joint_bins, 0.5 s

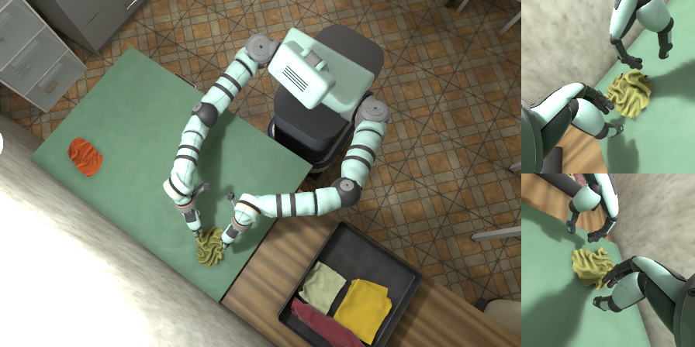R joints 108 31 -36 44 95 -88 9, 788 -60 59, 0 1 -100, 69 72 1, 27, tips 12 19 105, 18 59 106, 4 59 105. L joints 128 43 -90 70 97 -74 79, 760 55 59, 2 0 -100, -100 5 -2, 28, tips 13 -19 104, 18 -59 106, 3 -60 106. Torso joints 39. Base. Camera 761 195 1245, -20 -15 -97, -57 82 -1

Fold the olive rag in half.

141 110 129 85 126 139 97 86 128 128 128 128 128 128 128 128 128 125 118 127 118 126 129 130 90 128 128 128 128 128 128 128 128 128 128 128 128 128
